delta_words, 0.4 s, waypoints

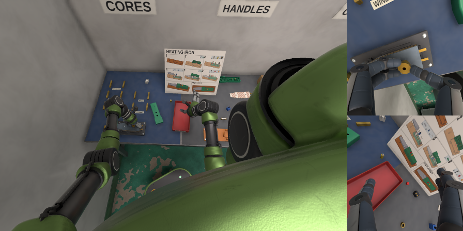R 94 793 497, -15 58 80, 59 -60 54, 126, tips 0 -75 146, 12 74 147, -12 74 147. L -258 895 372, -3 100 0, 89 3 -45, 15, tips 0 17 129, 12 -16 131, -12 -15 130. Base. Head -28 63. Camera 945, 0 89 45, 100 0 0

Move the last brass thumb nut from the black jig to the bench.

R right 0t500500500i500500500m500500500 L up 2 tipaway 1 ccw 58 tipright 1 close 15t500493497i500505498m500505498 B500500500
